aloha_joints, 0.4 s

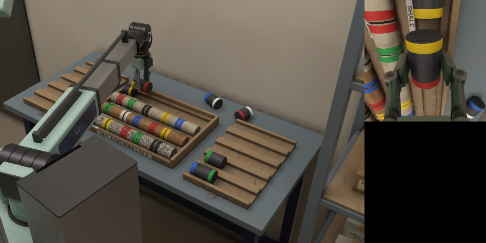R joints 67 93 147 147 0 -93 -74, 340 -696 73, 0 0 -100, 12 -99 0, 47. Torso joints 643. Base. Camera -827 426 1082, 52 -61 -60, -76 -65 1
[1.177, 1.629, 0.147, 0.147, 0.002, -1.628, -1.295, 0.48, 0.643, 0.000, 0.000, 0.000]

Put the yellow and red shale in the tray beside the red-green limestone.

[1.173, 1.582, 0.148, 0.148, 0.002, -1.581, -1.291, 0.36, 0.643, 0.000, 0.000, 0.000]
